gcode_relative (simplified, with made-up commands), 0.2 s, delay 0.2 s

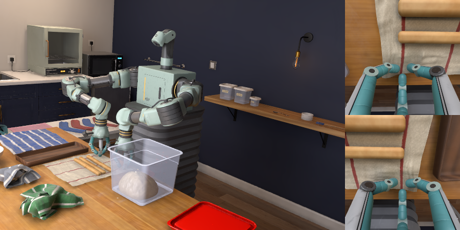R 372 -79 912, 0 0 -100, -50 -87 0, 19, tips 0 -20 144, 14 8 143, -14 8 142. L 373 120 911, 0 -1 -100, 50 -87 1, 17, tips 0 20 143, 13 -8 141, -13 -7 142. Base. Camera 1334 1316 1579, -70 -67 -25, -70 71 9

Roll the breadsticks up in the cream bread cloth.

T1 G91 G1 X1.1 Y0.8 Z-0.1 A0.0 B0.0 C0.0 S6.8
T1 M100 (thumb) 0.0 7.7 -3.1
T1 M100 (index) -8.5 -5.4 -4.6
T1 M100 (middle) 8.9 -5.6 -4.0
T2 G91 G1 X0.8 Y-1.7 Z0.2 A0.0 B0.0 C0.0 S3.2
T2 M100 (thumb) 0.0 -2.9 -0.8
T2 M100 (index) -2.5 1.3 -1.0
T2 M100 (middle) 1.5 0.8 -0.4
